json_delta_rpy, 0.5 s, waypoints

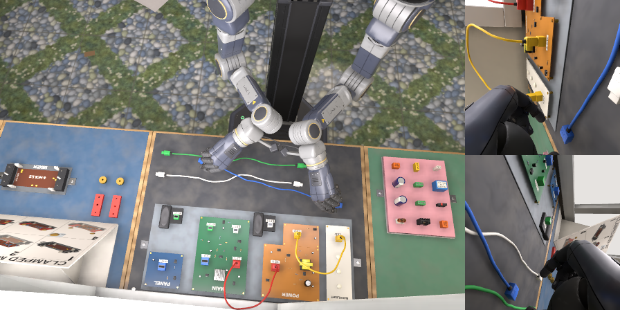R 390 -258 56, -20 -69 -70, 95 -31 4, 28, tips 15 17 124, 15 76 126, 7 44 74, -10 40 66, -22 39 59. L 485 133 43, 15 72 -67, -98 20 0, 28, tips 15 -17 124, 15 -76 125, 6 -44 74, -10 -41 67, -21 -40 59. Base. Camera 798 -128 1092, -38 -5 -92, -9 100 -1

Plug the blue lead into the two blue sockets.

{"right": {"position": {"x": -5.4, "y": -8.8, "z": -16.0}, "rotation": {"roll": -1.5, "pitch": 2.8, "yaw": 2.7}, "thumb": {"thumb_x": 0.5, "thumb_y": 0.5, "thumb_z": 0.0}, "middle": {"middle_x": 0.0, "middle_y": -0.1, "middle_z": -0.6}, "ring": {"ring_x": 0.0, "ring_y": 0.6, "ring_z": 0.7}, "little": {"little_x": 0.6, "little_y": 0.4, "little_z": -0.7}}, "left": {"position": {"x": -0.1, "y": -0.3, "z": -1.3}, "rotation": {"roll": 0.0, "pitch": -0.1, "yaw": 0.0}, "grip": 0.30, "thumb": {"thumb_x": 0.2, "thumb_y": 0.6, "thumb_z": 0.0}, "middle": {"middle_x": -0.3, "middle_y": -0.1, "middle_z": 0.2}, "little": {"little_x": 0.3, "little_y": 0.0, "little_z": 0.1}}, "base": {"forward": 0.5, "left": -0.8, "turn_left": 0.0}}
